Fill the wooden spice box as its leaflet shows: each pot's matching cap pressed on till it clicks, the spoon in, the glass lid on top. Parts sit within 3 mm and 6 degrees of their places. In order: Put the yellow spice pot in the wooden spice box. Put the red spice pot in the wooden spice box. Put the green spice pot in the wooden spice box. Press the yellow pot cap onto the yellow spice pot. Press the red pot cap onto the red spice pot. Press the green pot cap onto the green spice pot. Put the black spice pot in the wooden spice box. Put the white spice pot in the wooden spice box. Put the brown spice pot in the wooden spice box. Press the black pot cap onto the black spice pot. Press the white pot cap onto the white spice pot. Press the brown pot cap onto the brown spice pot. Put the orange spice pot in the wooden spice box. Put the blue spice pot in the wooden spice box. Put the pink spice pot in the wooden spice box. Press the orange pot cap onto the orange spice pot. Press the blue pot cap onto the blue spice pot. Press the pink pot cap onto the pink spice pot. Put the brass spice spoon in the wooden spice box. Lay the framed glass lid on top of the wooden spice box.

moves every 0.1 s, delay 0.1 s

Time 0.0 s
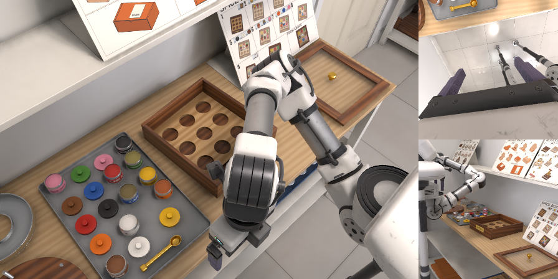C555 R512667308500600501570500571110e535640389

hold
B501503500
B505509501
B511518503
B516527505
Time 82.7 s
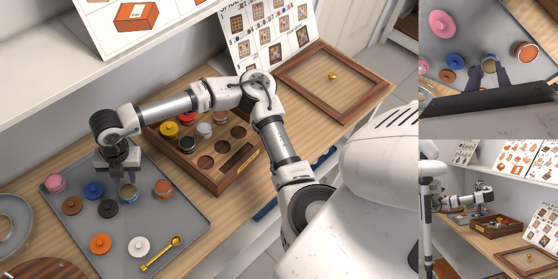C555 R439723367501600500600499504031e522668401

R473507474
R481505482
R488503488
R494501494
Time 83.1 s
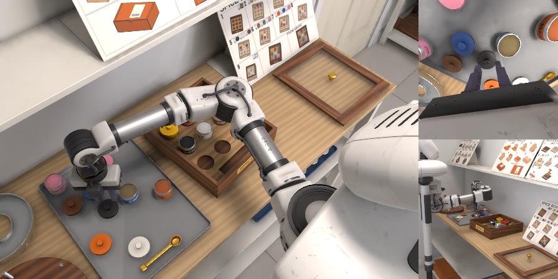C555 R431725358500600500600500504031e512669397

hold
hold
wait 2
R500507500
R500514500
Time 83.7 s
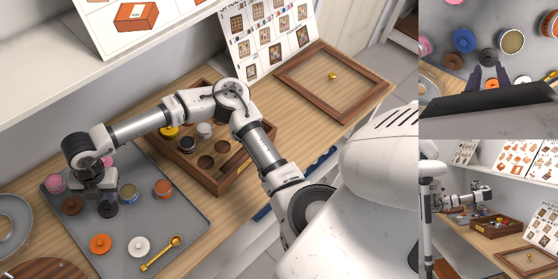C555 R430725358500600500600500504031e511669397

R500520499
R500521499
R500519500
R500514501500500500469
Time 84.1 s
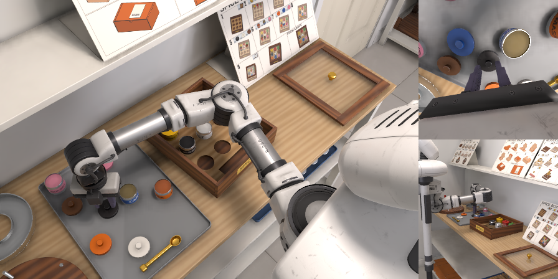C555 R430733358500600500600500504031e511673397

R501508500
R500503500
hold
hold
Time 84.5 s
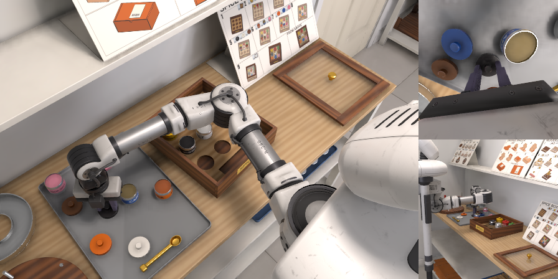C555 R430736358500600500600500504019e511674397

R500500500
hold
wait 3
R500488500
R501475500
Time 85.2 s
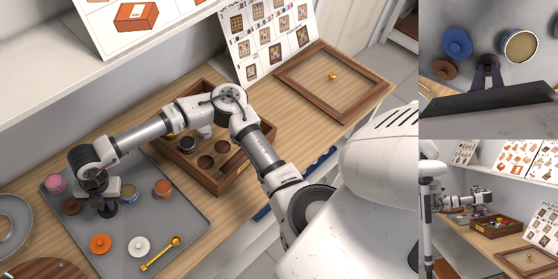C555 R430736358500600500600500504015e511673397

R504460503
R509455508
R521464520
R534480532
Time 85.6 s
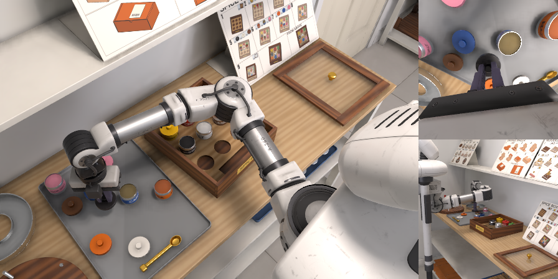C555 R433720360500600500600500504015e516665398

R541491539
R543495540500500500500
R543498539
R542498540
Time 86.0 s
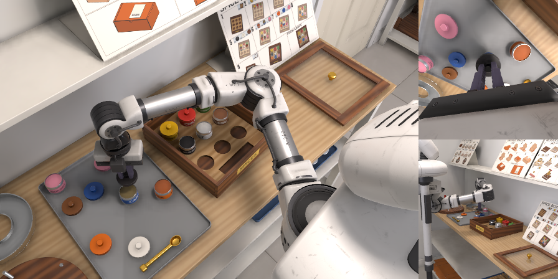C555 R450716376499600500600501504015e538665405

R542499540
R542500540
R542500539
R541500538
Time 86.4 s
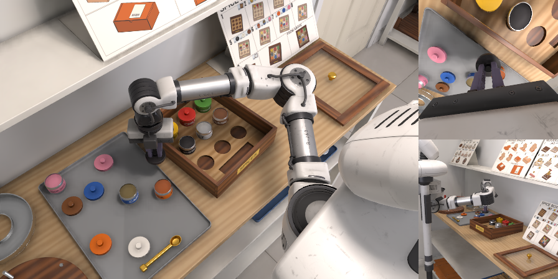C555 R467716392500600500600500504015e558667406

R536500533
R529501527
R519501519
R512500512
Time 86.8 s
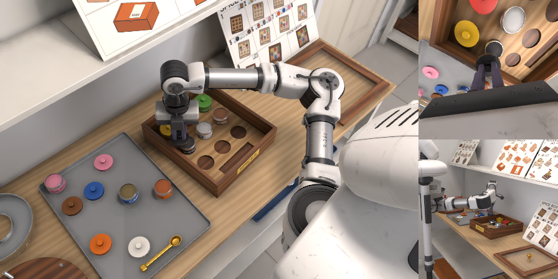C555 R481716405500600499600500504015e571669404

R506500506
hold
hold
hold
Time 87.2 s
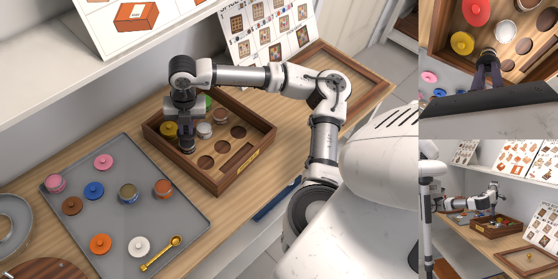C555 R484716407500600500600500504015e573669404

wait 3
R501511499
R501521499
R500523499
R500518500
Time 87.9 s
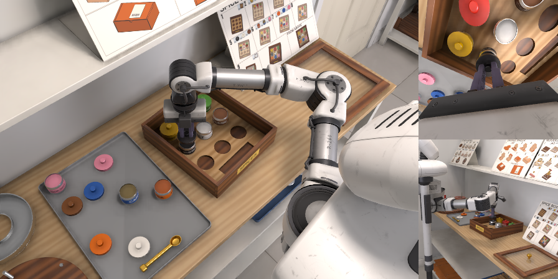C555 R484721407500600500600500504015e573672404

R500514500
R500511500
R500510500
R500509500
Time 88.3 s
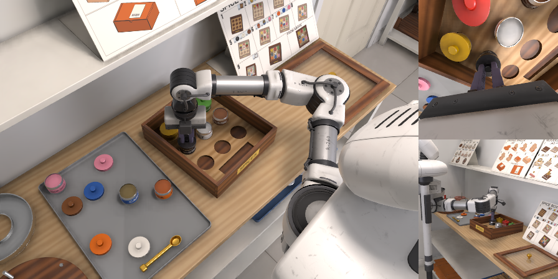C555 R484727407500600500600500504015e573674405

R500510500
R500511500500500500500
R500511500
R500510500
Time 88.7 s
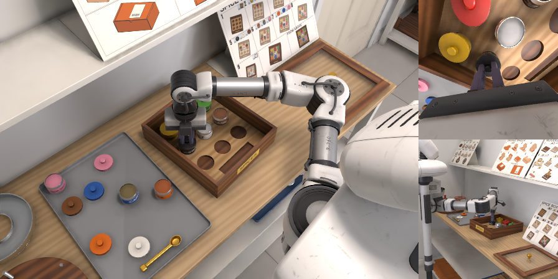C555 R484727407500600500600500504015e574675405

R500505500
R500500500
R500496500
R500493500
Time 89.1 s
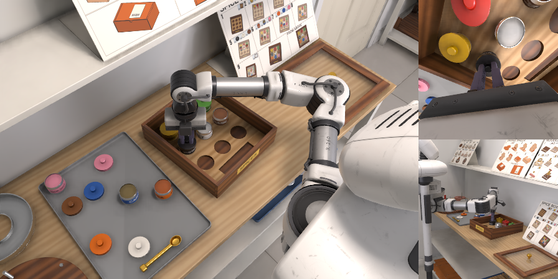C555 R484727407500600500600500504015e574674405

hold
hold
hold
hold
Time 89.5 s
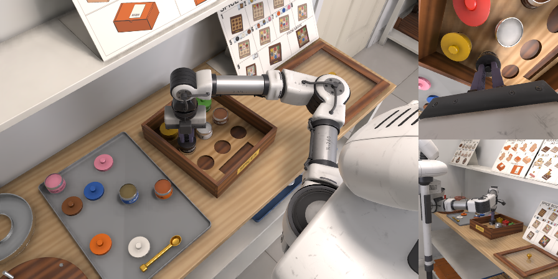C555 R484725407500600500600500504015e573674404

hold
R500503500
R500506500500500500513
R500505500
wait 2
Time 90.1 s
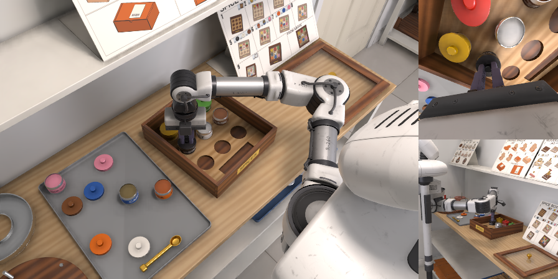C555 R484727407500600500600500504016e574674405

hold
hold
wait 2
R500489500
R499479497500500500504
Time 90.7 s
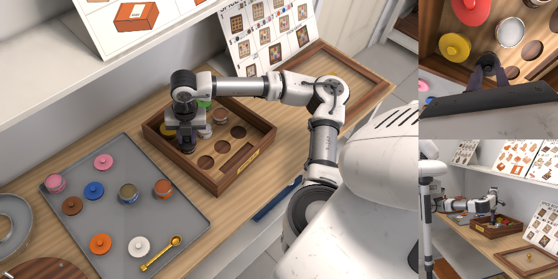C555 R484727407500600500600500504028e574674404

R495476485
R489480471
R485489460
R482497454e477497504
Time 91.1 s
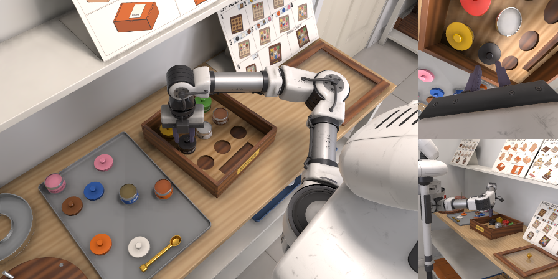C555 R481718399500600500600500504032e569668405

R482504451
R482506451
R482506452
R481506452
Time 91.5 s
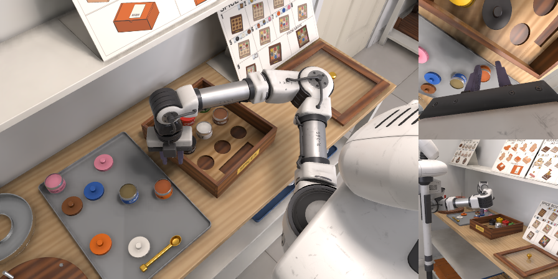C555 R473719379500600500600500504032e557667406

R481507453
R482507452
R482507452
R482507452
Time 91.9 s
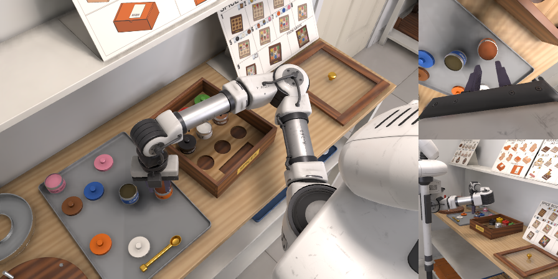C555 R465722359500600500600500504032e540666405

R481506452
R482506453
R484505460
R488503468
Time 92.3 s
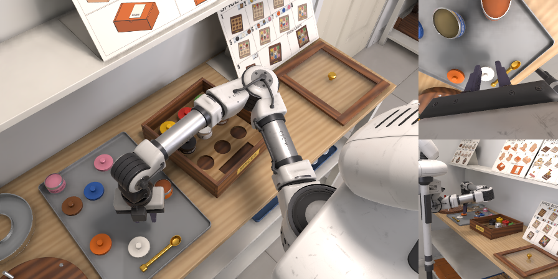C555 R458725339500600500600500504032e522664400

R492501478
R495501485
R497501492
R499500497
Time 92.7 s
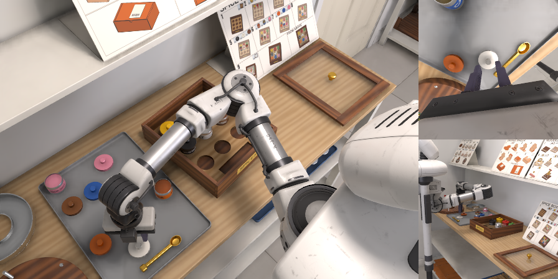C555 R454725331499600500600501504032e515664397

R500500500500500499500
hold
hold
hold
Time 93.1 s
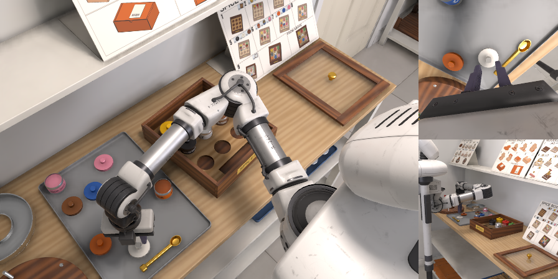C555 R454725331500600500600500504032e515664397

R500506501
R501513501
R501519501
R500521500
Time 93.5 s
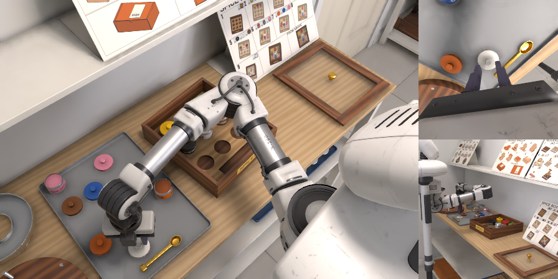C555 R455730331500600500600500504032e515666398

R500519500
R500514500500500500469
R500507500
R500503500
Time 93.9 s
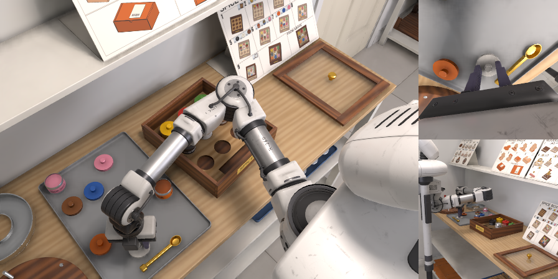C555 R455736331500600500600500504025e514669398

hold
R500501500
hold
hold
R501489502
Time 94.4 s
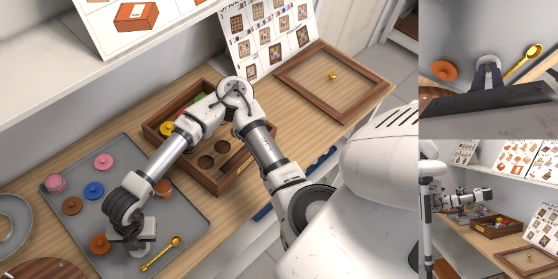C555 R455736331500600500600500504015e514669398

R503477505
R508465516
R513461527
R517464538
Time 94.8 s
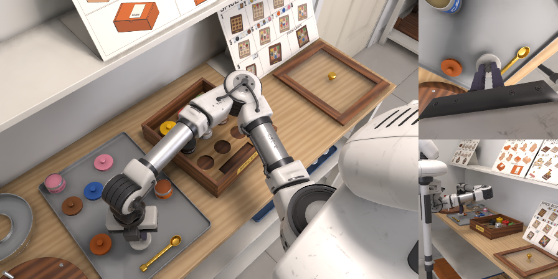C555 R458723337500600500600500504015e522663400

R520472543500500500500
R521480547
R522485550500500500500
R523489551
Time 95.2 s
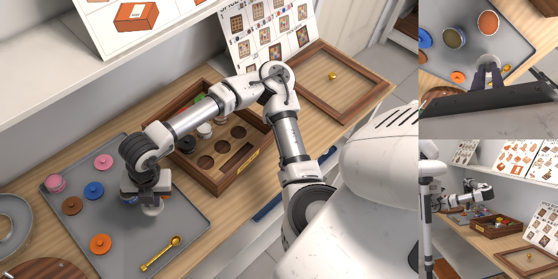C555 R466714356500600500600500504015e542662404

R524493551
R524496551
R523497551
R523499551
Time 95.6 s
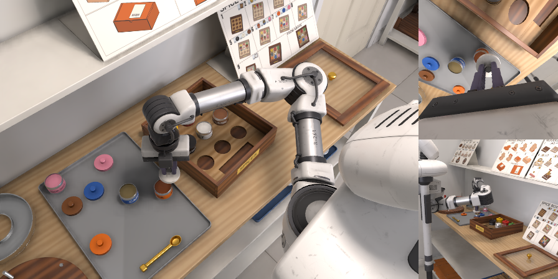C555 R476711378500600499600500504015e561665405

R523500551
R523502552e533502494
R523503551e532493491
R523505551e527496492
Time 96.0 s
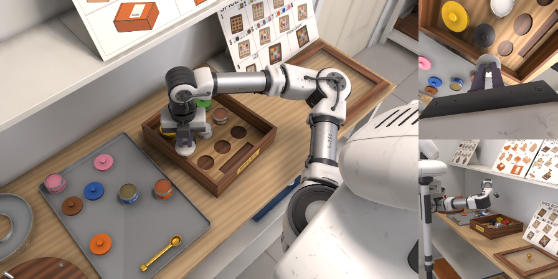C555 R486712399500600499600500504015e575666403

R523506550
R519507543
R516506534
R511504524
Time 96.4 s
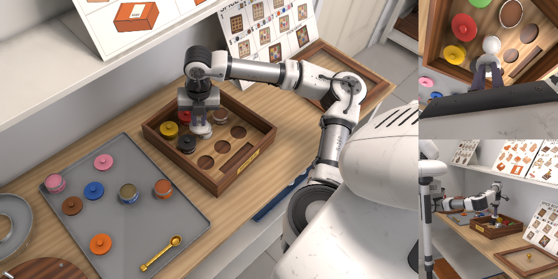C555 R494715417500600499600500504015e582669401

R507503516
R503502508
hold
hold
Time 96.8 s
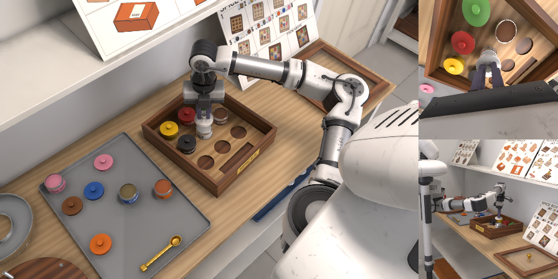C555 R496715421501600500600499504015e583669401

hold
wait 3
R500511500
R500521500
R500524500500500501500
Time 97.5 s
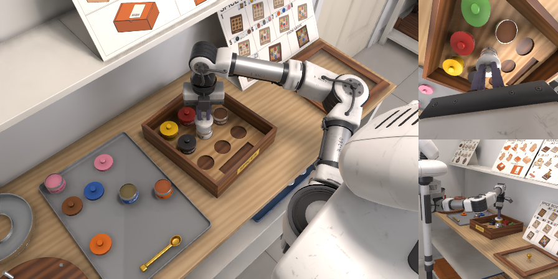C555 R496720421501600500600499504015e583671401

R500519500
R500514500
R500510500
R500509500
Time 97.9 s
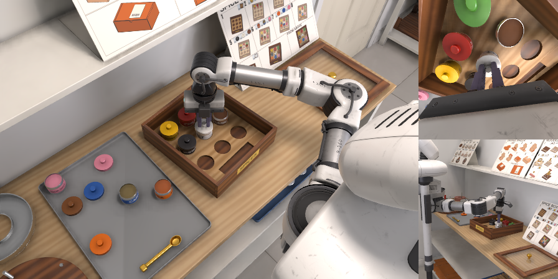C555 R496726421500600500600500504015e584675401

R500509500
R500510500
R500511500
R500512500
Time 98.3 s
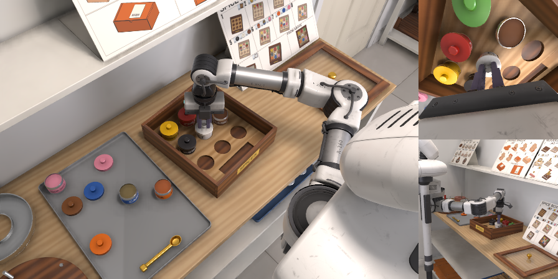C555 R496727421499600500600501504015e584675401

R500510500
R500505500
R500500500
R500496500
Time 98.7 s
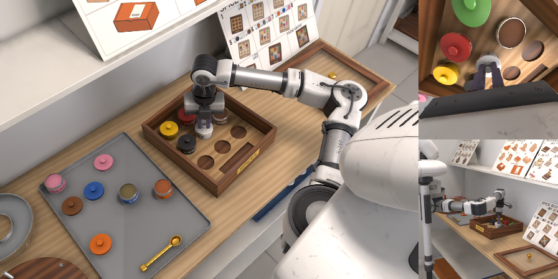C555 R496727421500600500600500504015e584675401

R500493500
R500493500
hold
hold
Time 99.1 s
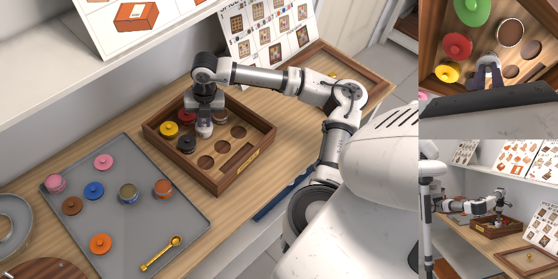C555 R496725421500600500600500504015e584674401

hold
hold
R500504500
R500507500500500500513
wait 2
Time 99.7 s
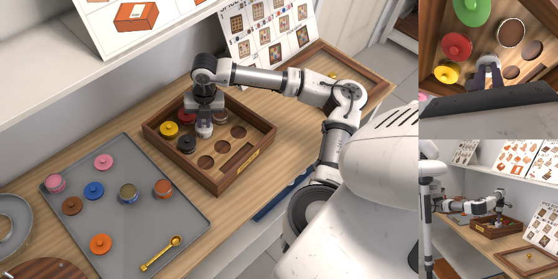C555 R496727421500600500600500504015e584675401

hold
R500500500
hold
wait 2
R498490498
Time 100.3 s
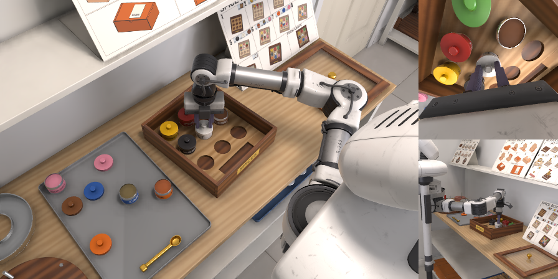C555 R496727421500600500600500504028e584675401

R493481495500500500504
R479480486
R466485477
R457491471
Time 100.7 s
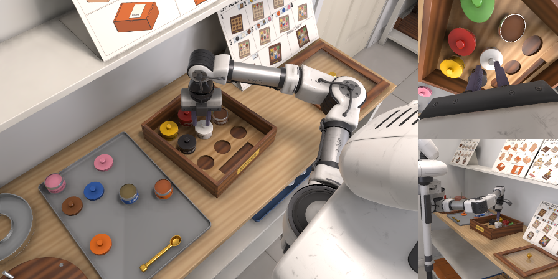C555 R491720417499600500600501504028e577671403

R456494470
R456496470
R456497471
R456499471
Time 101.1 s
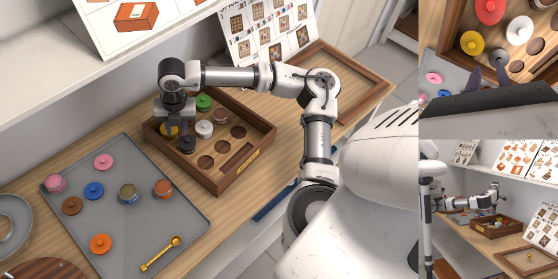C555 R472718405500600500600500504032e559668406

R456500470500500500500
R455500470
R455500470
R456501470
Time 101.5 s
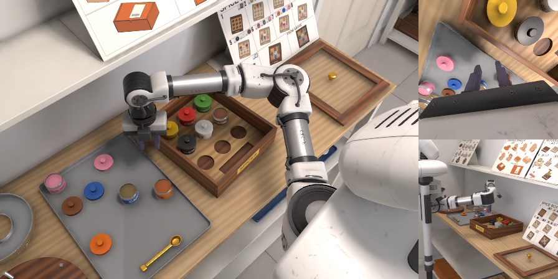C555 R454718393500600500600500504032e540666405

R456502470
R456503470
R456504470
R456505471
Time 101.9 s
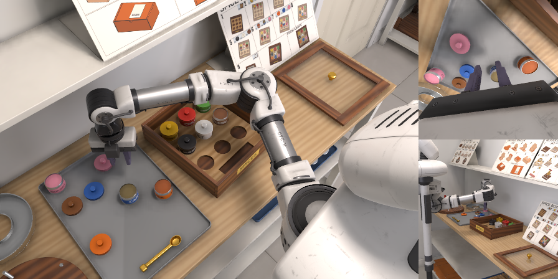C555 R435719380500600500600500504032e520666400

R456506471
R457508471
R458509471499500500500
R463509475
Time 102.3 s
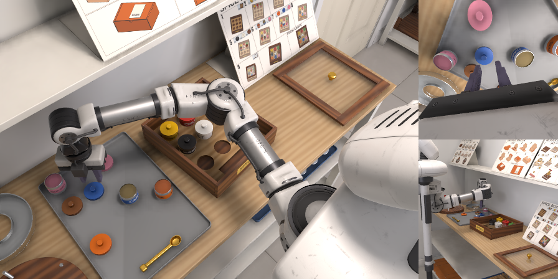C555 R417721368500600500600500504032e501668390

R471509480
R480507487
R487505492
R494503496
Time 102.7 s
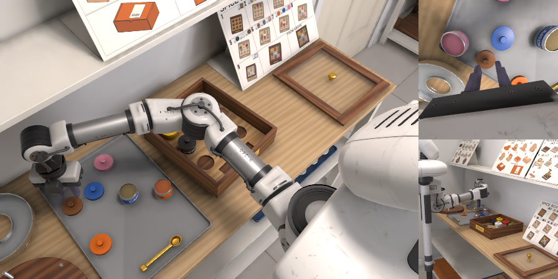C555 R406725361501600499600499504032e492670383

hold
hold
hold
hold
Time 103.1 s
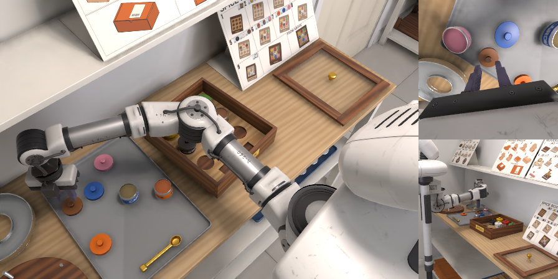C555 R405725360500600500600500504032e492670383

R500506501
R501513501
R501520501
R500521500
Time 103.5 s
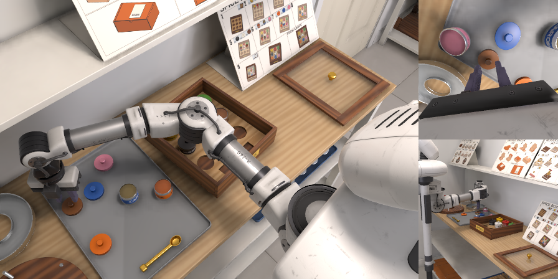C555 R405730360500600500600500504032e492673384

R500519500
R500514500500500500468
R500508500
hold
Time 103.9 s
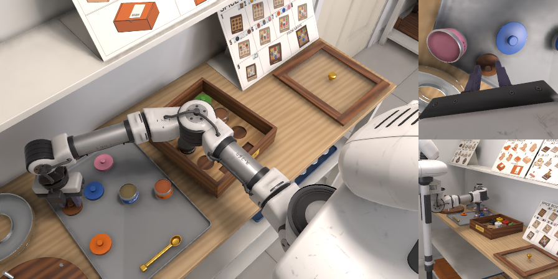C555 R405736360500600500600500504032e492676384

R500501500
hold
hold
R500489500
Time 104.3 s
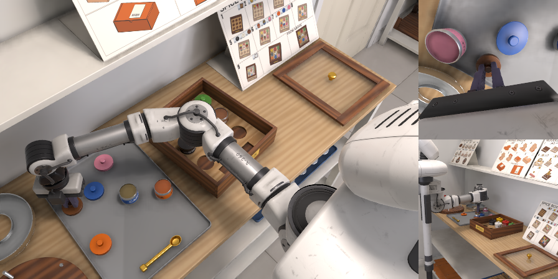C555 R405736360500600499600500504015e492676384

R502477501
R511467507
R522466516
R532471524500500500500
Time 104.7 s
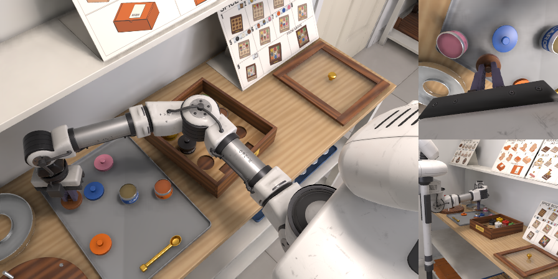C555 R409725363500600500600500504015e496670387

R539480528
R542486530
R543490531e544498523
R543492531
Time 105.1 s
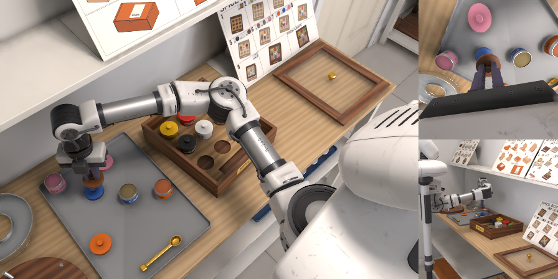C555 R426718375499600500600501504015e514666397

R543493532
R543494532
R544495532
R544496531500500500500
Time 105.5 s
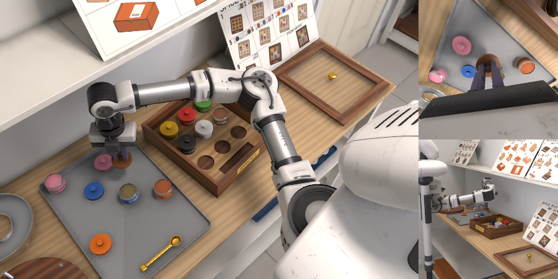C555 R445715389500600500600500504015e533666404

R543496531
R543497532
R543497532
R544498531
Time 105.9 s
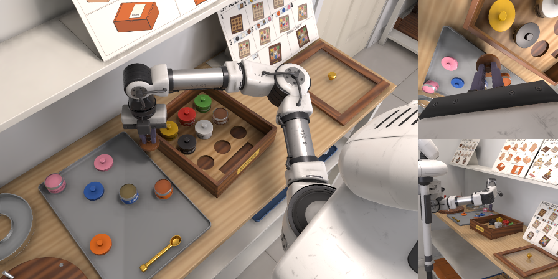C555 R463714402499600499600501504015e552666406

R544499531
R543500532
R543500532
R543500532501500500500
